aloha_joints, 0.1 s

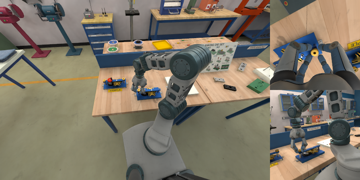R joints 42 -66 0 129 0 51 9, 440 0 82, 0 0 -100, 97 25 0, 35, tips 0 -27 157, 27 0 158, 0 27 157, -27 0 157. Torso joints 580. Base. Camera 11 144 684, 58 -15 -80, -25 -97 0
[0.740, -1.146, -0.004, 2.249, -0.005, 0.898, 0.160, 0.22, 0.000, -0.027, 0.157, 0.027, 0.000, 0.158, 0.000, 0.027, 0.157, -0.027, 0.000, 0.157, 0.580, 0.000, 0.000, 0.000]

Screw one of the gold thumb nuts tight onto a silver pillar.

[0.766, -1.179, 0.011, 2.232, -0.004, 0.901, -0.306, 0.22, 0.000, -0.027, 0.157, 0.027, 0.000, 0.158, 0.000, 0.027, 0.157, -0.027, 0.000, 0.157, 0.580, 0.000, 0.000, 0.000]
